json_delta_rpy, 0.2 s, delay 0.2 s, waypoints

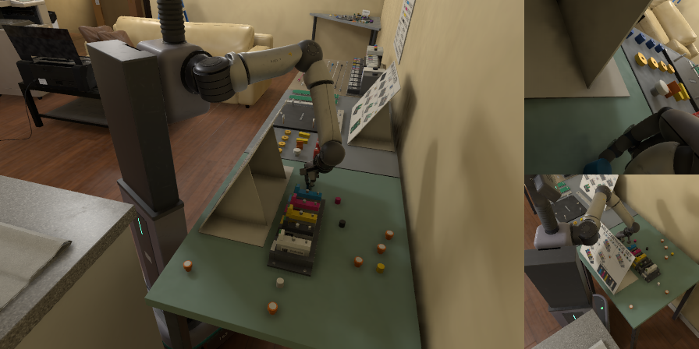R 302 -339 838, 0 0 -100, 49 87 0, 4, tips 13 29 104, 14 53 105, 6 37 55, -8 34 50. Base. Camera -425 -857 1465, 58 60 -56, 73 -69 2

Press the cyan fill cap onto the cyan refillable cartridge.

{"arm": {"position": {"x": -44.0, "y": -29.2, "z": 69.0}, "rotation": {"roll": 0.8, "pitch": -0.5, "yaw": -7.1}, "grip": 0.00, "thumb": {"thumb_x": 1.9, "thumb_y": 14.9, "thumb_z": -5.0}, "index": {"index_x": 2.0, "index_y": -15.0, "index_z": -5.0}, "middle": {"middle_x": 0.0, "middle_y": 0.0, "middle_z": -2.0}, "ring": {"ring_x": 0.0, "ring_y": 1.0, "ring_z": -2.0}}, "base": {"forward": 0.1, "left": -0.6, "turn_left": 0.1}}
